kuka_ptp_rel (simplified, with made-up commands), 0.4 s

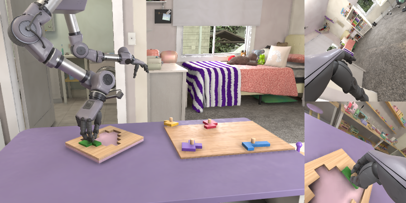R joints -49 16 104 -8 -88 153, -15 -444 44, -2 -2 -100, -78 -63 3, 6, tips 15 37 124, 21 58 125, 5 57 125, -12 43 55, -28 41 51. L joints 4 2 79 -28 -34 21, 548 341 126, 23 27 -94, -96 -12 -26, 96, tips 15 12 123, 26 -105 124, 5 -106 125, -16 -106 122, -40 -102 103. Torso joints 621. Base. Camera -200 -1284 413, 44 85 -27, 89 -46 -1

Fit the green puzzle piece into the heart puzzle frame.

R: PTP_REL {A1 0.89, A2 -0.39, A3 -1.58, A4 -0.03, A5 0.56, A6 0.10}
R: GRIP(0.0)
L: PTP_REL {A1 -0.01, A2 0.05, A3 0.04, A4 0.06, A5 -0.03, A6 -0.04}
